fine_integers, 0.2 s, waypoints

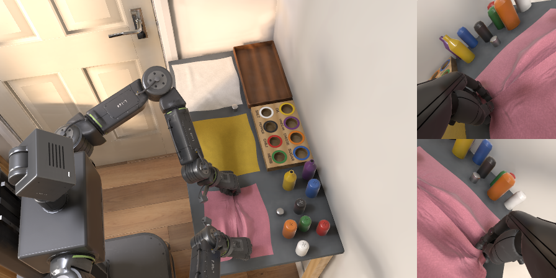R 504 -113 12, 0 0 -100, 100 -4 0, 0, tips 13 46 99, 20 40 105, 4 29 99, -9 36 47, -18 35 42. L 509 85 12, 0 0 -100, -100 3 0, 0, tips 17 -44 99, 18 -55 104, 4 -28 98, -9 -36 47, -18 -35 43. Base. Camera 419 -487 1311, 4 52 -85, 98 -17 -6
50390,-11298,1164,22606,21807,-58,0,1305,4596,9909,2005,3952,10473,362,2881,9917,-856,3578,4711,-1831,3505,4235,50910,8507,1160,21892,-22530,-8,0,1669,-4437,9946,1848,-5488,10415,393,-2839,9767,-852,-3597,4683,-1817,-3460,4288,0,0,0

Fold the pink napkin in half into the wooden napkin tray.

50412,-11397,2774,22605,21815,-96,0,1616,6002,9063,1465,2503,9790,313,2680,9681,-872,3597,4710,-1774,3429,4292,50952,8609,2870,21892,-22519,-38,0,1654,-5938,8989,1777,-4272,10082,391,-2822,9717,-868,-3617,4650,-1769,-3389,4342,3,1,1
